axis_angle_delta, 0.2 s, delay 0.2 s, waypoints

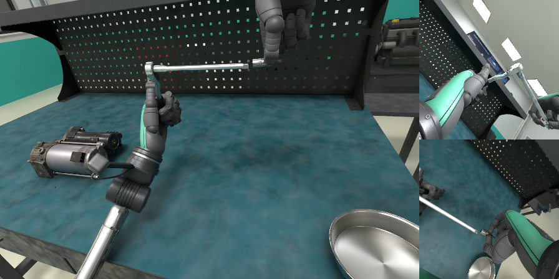R 582 57 1068, -25 -3 -97, 96 9 -25, 0, tips 18 36 105, 19 56 108, 7 45 63, -10 43 56, -22 42 51. L 617 216 1013, 50 -76 41, -61 -65 -46, 0, tips 54 -100 78, 22 -41 58, 5 -39 51, -12 -38 48, -29 -43 53. Head 19 13. Camera 234 30 1156, 80 32 -51, 31 -95 -10

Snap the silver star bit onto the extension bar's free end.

right position: 0.2 -0.2 -0.2; gripper: 0.0; thumb: 0.2 1.7 -1.0; index: 0.4 -1.8 -1.2; middle: 0.0 0.0 0.0; ring: 0.0 0.0 0.0; little: 0.0 0.0 0.0
left position: 0.1 0.0 -0.1; rotation: -0.12 0.99 0.10 0.4; thumb: 0.0 0.0 0.0; index: 0.0 -0.3 -0.1; middle: -0.1 -0.4 0.1; ring: -0.1 -0.2 -0.2; little: 0.0 -0.1 0.0
head: 0.0 0.1
